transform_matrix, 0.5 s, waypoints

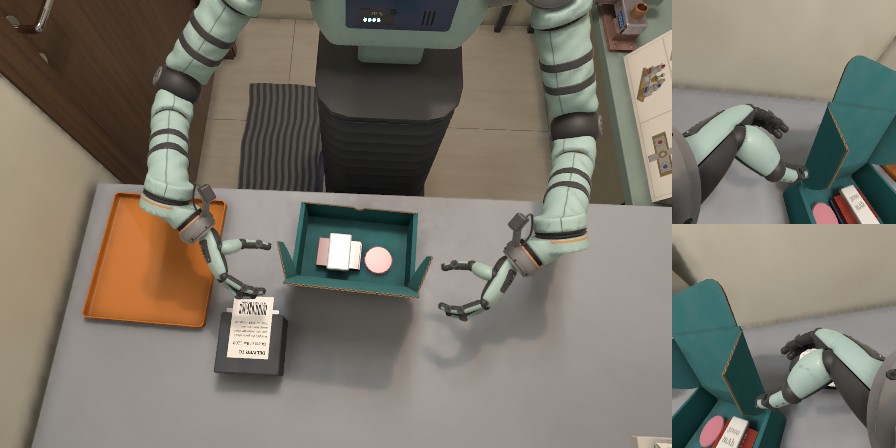R 515 -218 1014, -1 89 -46, 99 -5 -11, 67, tips 13 0 105, 18 78 106, 3 79 105. L 529 105 1014, -9 -88 -47, -99 4 11, 54, tips 13 -6 104, 18 -72 105, 4 -73 105. Base. Camera 695 -65 1779, -33 -3 -94, -6 100 -1
right matrix: 0.114 0.993 -0.009 0.515 0.463 -0.045 0.885 -0.218 0.879 -0.106 -0.465 1.014; gripper: 0.067; thumb: 0.013 0.000 0.105; index: 0.018 0.078 0.106; middle: 0.003 0.079 0.105
left matrix: 0.077 -0.993 -0.089 0.529 -0.473 0.042 -0.880 0.105 0.878 0.109 -0.466 1.014; gripper: 0.054; thumb: 0.013 -0.006 0.104; index: 0.018 -0.072 0.105; middle: 0.004 -0.073 0.105
base: 0.000 0.000 0.000

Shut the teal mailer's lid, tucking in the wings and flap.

right matrix: 0.116 0.993 -0.004 0.518 0.467 -0.051 0.883 -0.188 0.877 -0.105 -0.470 1.014; gripper: 0.059; thumb: 0.013 0.003 0.105; index: 0.018 0.074 0.106; middle: 0.003 0.074 0.106
left matrix: 0.076 -0.993 -0.089 0.531 -0.472 0.042 -0.881 0.075 0.878 0.109 -0.465 1.014; gripper: 0.042; thumb: 0.013 -0.012 0.104; index: 0.018 -0.066 0.105; middle: 0.004 -0.068 0.105
